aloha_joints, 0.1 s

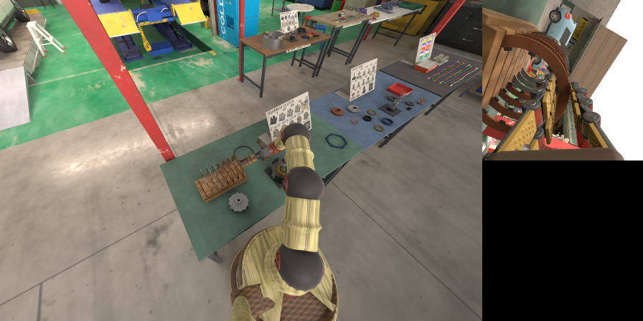R joints 22 61 23 65 56 109 85, 579 8 137, -28 96 1, -47 -15 87, 18. Torso joints 309. Base. Camera 50 168 931, 56 -16 -81, -27 -96 0
[0.391, 1.064, 0.398, 1.132, 0.969, 1.906, 1.491, 0.14, 0.309, 0.000, 0.000, 0.000]

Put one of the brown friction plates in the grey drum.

[0.390, 1.066, 0.398, 1.129, 0.969, 1.903, 1.484, 0.00, 0.309, 0.000, 0.000, 0.000]
